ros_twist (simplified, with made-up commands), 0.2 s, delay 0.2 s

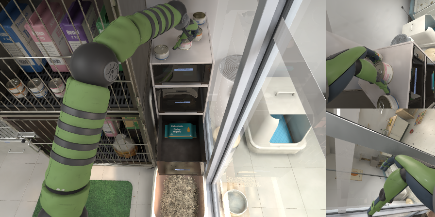R 504 72 1219, 35 93 10, 89 -30 -34, 118, tips 15 -28 141, 23 110 144, 6 110 144. L 379 955 1081, -26 28 -92, -73 -68 0, 71, tips 14 2 147, 23 -85 144, 6 -83 144. Camera 356 158 1681, -7 59 -81, 100 4 -6

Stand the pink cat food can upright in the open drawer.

right_twist: {linear: {x: 0.000, y: 0.000, z: 0.000}, angular: {x: 0.00, y: 0.00, z: 0.00}}
right_gripper: {position: 0.118}
right_thumb: {thumb_x: 0.000, thumb_y: 0.000, thumb_z: 0.000}
right_index: {index_x: 0.000, index_y: 0.000, index_z: 0.000}
right_middle: {middle_x: 0.000, middle_y: 0.000, middle_z: 0.000}
left_twist: {linear: {x: 0.017, y: -0.061, z: 0.003}, angular: {x: 0.00, y: 0.01, z: -0.13}}
left_gripper: {position: 0.056}
left_thumb: {thumb_x: -0.001, thumb_y: 0.005, thumb_z: -0.003}
left_index: {index_x: 0.000, index_y: 0.000, index_z: 0.000}
left_middle: {middle_x: 0.000, middle_y: 0.000, middle_z: 0.000}
